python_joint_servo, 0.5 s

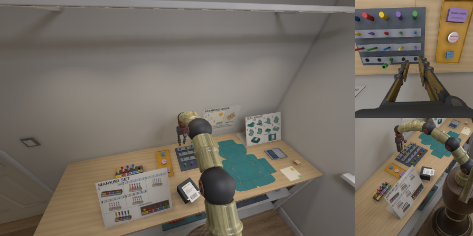R joints 12 51 16 57 1 55 -6, 783 -157 148, 0 1 -100, 10 99 1, 28. Torso joints 360. Base. Camera 64 159 1016, 75 -28 -60, -35 -94 0
arm.servo_j([0.210, 0.891, 0.281, 0.998, 0.010, 0.962, -0.111])
arm.gripper.move(0.028)
torso.move(0.360)
base.move(0.000, 0.000, 0.000)

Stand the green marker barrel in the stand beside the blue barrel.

arm.servo_j([0.332, 1.039, 0.210, 0.835, 0.006, 1.048, -0.222])
